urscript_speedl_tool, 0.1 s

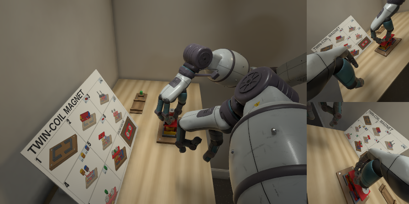R 73 480 645, -1 100 -1, -86 -1 -51, 19, tips 20 38 153, 34 77 155, 9 78 154. L 115 416 403, -1 100 0, 90 1 -43, 29, tips 22 -24 154, 22 -92 155, 9 -54 92. Base. Camera 570, 0 54 84, 100 0 0

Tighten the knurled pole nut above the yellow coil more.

speedl(in_tool([0.000, 0.000, 0.000, 0.00, 0.00, 0.96]), a=5) # right
rq_move(246) # right
set_thumb([0.000, 0.000, 0.000]) # right
set_index([0.000, 0.000, 0.000]) # right
set_middle([0.000, 0.000, 0.000]) # right
speedl(in_tool([0.000, 0.000, 0.000, 0.00, 0.00, 0.00]), a=5) # left
rq_move(192) # left
set_thumb([0.000, 0.000, 0.000]) # left
set_index([0.000, 0.000, 0.000]) # left
set_middle([0.000, 0.000, 0.000]) # left
set_base([0.000, 0.000, 0.00])
